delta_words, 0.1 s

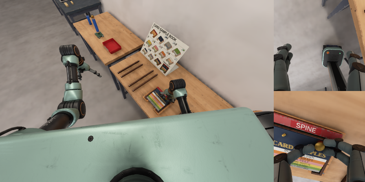R 241 710 274, 0 100 0, 85 0 -53, 18, tips 0 -19 129, 12 16 130, -12 16 131. L -364 588 410, 0 100 0, 99 0 12, 126, tips 0 75 145, 12 -74 147, -12 -74 147. Base. Camera 1609, 0 90 44, 100 0 0

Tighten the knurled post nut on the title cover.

R up 1 ccw 28 open 15t500493500i500508500m500508500 L right 0 tipaway 0 B500500500
